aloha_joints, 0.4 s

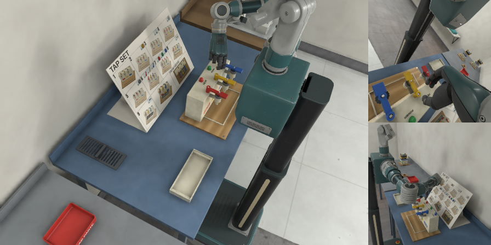R joints 59 88 -66 125 122 -82 -88, 291 -251 1063, 0 0 -100, -50 87 0, 27, tips 15 25 125, 24 68 126, 6 67 126, -10 40 66, -21 39 60. Torso joints 798. Base. Camera 12 794 2042, 22 -56 -80, -89 -45 7
[1.033, 1.542, -1.157, 2.184, 2.133, -1.427, -1.529, 0.28, 0.015, 0.025, 0.125, 0.024, 0.068, 0.126, 0.006, 0.067, 0.126, -0.010, 0.040, 0.066, -0.021, 0.039, 0.060, 0.798, 0.000, 0.000, 0.000]

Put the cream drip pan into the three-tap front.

[1.031, 1.555, -1.157, 2.198, 2.134, -1.420, -1.531, 0.21, 0.015, 0.028, 0.125, 0.024, 0.065, 0.126, 0.006, 0.065, 0.126, -0.010, 0.041, 0.066, -0.021, 0.039, 0.059, 0.798, -0.020, 0.000, 0.001]
